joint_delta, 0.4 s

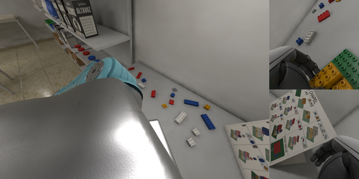R joints 90 77 -80 125 -111 61 -145, 469 -300 238, 0 0 -100, 96 29 0, 51, tips 15 14 124, 21 80 125, 4 79 125. L joints -47 16 75 92 90 -70 -66, 39 614 43, 1 0 -100, -99 -12 -1, 26, tips 15 -27 124, 24 -67 125, 7 -68 125. Torso joints 291. Base. Head 78 49. Camera 91 76 584, 14 65 -75, 98 -21 0

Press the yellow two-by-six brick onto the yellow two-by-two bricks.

R500500500500500500500501t500499500i500500500m500500500 L509497492484497505482485t503473490i498515495m499514495 B500500500
